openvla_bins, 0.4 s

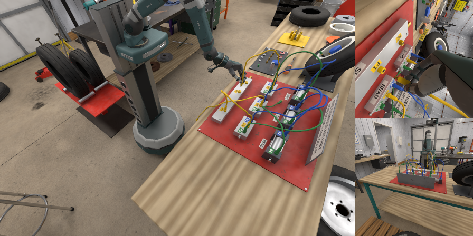R 369 -216 905, 45 89 -11, 86 -40 31, 4, tips 15 33 125, 24 54 126, 8 50 126. Base. Camera 1570, -8 -62 -78

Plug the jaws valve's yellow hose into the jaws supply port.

129 139 141 128 128 129 0 128 128 128 128 128 128 128 128 128 128 128 128
